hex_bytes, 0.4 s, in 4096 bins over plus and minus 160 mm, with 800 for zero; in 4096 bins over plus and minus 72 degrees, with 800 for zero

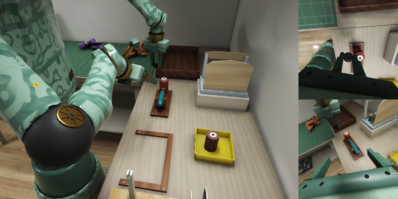R -41 358 637, 36 63 69, 88 0 -47, 110. L 25 424 881, 0 100 0, 89 0 -46, 26. Base. Camera 580, -1 58 81, 100 2 0

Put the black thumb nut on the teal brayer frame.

80080080080080080000070CA558AE800800800D65800800800
